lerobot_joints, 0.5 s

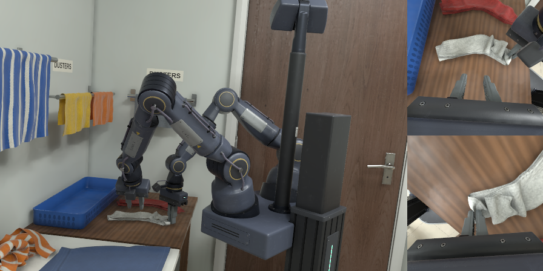R joints -47 71 -2 89 -21 36 -27, 359 148 16, 0 0 -100, 100 4 0, 4. L joints 73 33 45 121 -18 22 -74, 390 304 97, 33 -41 -85, -78 -63 0, 34. Torso joints 538. Base. Camera -678 1130 552, 67 -73 -13, -73 -68 8
{"right_j1.pos": -46.8, "right_j2.pos": 71.2, "right_j3.pos": -1.7, "right_j4.pos": 89.1, "right_j5.pos": -21.0, "right_j6.pos": 36.1, "right_j7.pos": -27.5, "right_grip.pos": 3, "left_j1.pos": 73.1, "left_j2.pos": 32.8, "left_j3.pos": 45.0, "left_j4.pos": 121.2, "left_j5.pos": -18.3, "left_j6.pos": 21.9, "left_j7.pos": -74.3, "left_grip.pos": 31, "t1.pos": 538.2, "forward.pos": 0.0, "left.pos": 0.0, "turn_left.pos": 0.0}

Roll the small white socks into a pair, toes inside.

{"right_j1.pos": -47.0, "right_j2.pos": 70.8, "right_j3.pos": -1.7, "right_j4.pos": 88.8, "right_j5.pos": -21.0, "right_j6.pos": 37.2, "right_j7.pos": -27.5, "right_grip.pos": 0, "left_j1.pos": 73.1, "left_j2.pos": 32.8, "left_j3.pos": 45.0, "left_j4.pos": 121.2, "left_j5.pos": -18.3, "left_j6.pos": 22.0, "left_j7.pos": -74.2, "left_grip.pos": 31, "t1.pos": 537.9, "forward.pos": 0.1, "left.pos": 0.0, "turn_left.pos": 0.0}
